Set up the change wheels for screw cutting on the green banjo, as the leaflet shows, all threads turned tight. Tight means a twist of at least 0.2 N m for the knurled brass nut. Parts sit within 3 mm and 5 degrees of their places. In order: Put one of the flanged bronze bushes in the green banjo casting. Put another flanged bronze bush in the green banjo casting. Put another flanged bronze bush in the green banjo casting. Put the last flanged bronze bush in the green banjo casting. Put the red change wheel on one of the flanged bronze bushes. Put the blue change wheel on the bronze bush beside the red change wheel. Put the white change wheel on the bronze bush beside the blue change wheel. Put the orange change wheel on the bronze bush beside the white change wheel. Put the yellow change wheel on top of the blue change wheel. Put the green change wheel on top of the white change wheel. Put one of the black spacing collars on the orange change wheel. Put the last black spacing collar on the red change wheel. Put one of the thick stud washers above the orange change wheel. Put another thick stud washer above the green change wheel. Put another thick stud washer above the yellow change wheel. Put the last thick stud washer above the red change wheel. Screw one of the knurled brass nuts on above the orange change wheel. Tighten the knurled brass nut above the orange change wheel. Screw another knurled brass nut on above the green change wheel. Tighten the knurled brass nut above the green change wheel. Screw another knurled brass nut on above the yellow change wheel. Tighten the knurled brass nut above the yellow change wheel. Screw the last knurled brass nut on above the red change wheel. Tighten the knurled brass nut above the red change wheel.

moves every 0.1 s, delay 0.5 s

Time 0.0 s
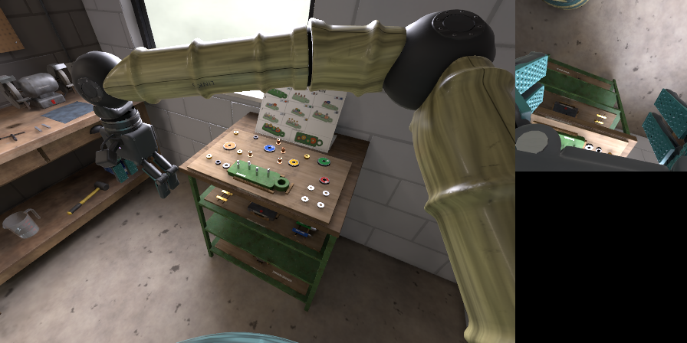C541 R438591343500600500408500540112e557523327 E524540

hold
B500500503
B500500510
B500500519
B500500528
R498500500 B500500537
B500500546
R499500499 B500500554
B500500561
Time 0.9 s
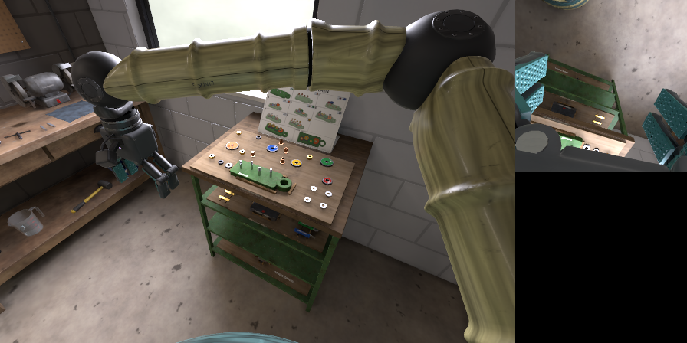C541 R438591343500600500408500540112e558523326 E524540

B500500567
R499500500 B500500571
B500500576
B500500578
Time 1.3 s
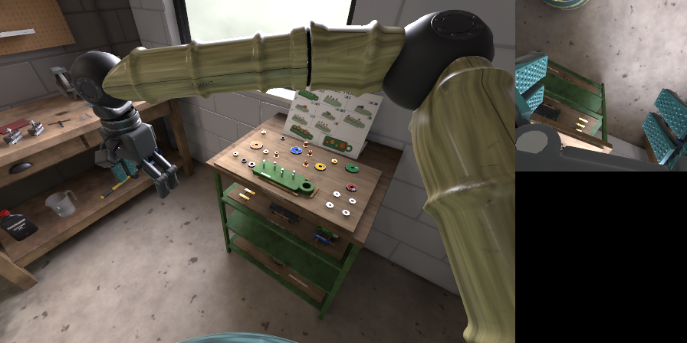C541 R438591343500600500408500540112e556523327 E524540

B500500579
B500500580
B500500579
B500500577
